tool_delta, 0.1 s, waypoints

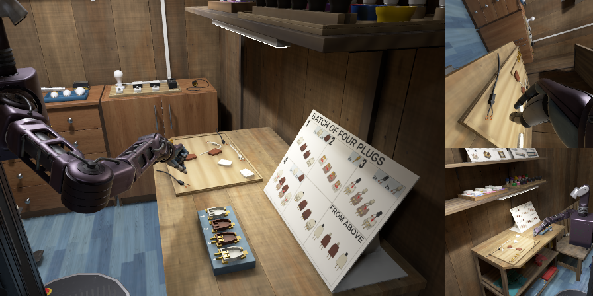R -135 511 939, 52 83 20, -17 -12 98, 1, tips 12 29 105, 13 50 105, 6 36 62, -8 34 55, -18 33 50. Base. Camera 587, -1 42 91, 100 2 0

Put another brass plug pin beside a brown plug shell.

R517596502499500499499t500500500i500500500m500500500r500500500l500500500 B499499500
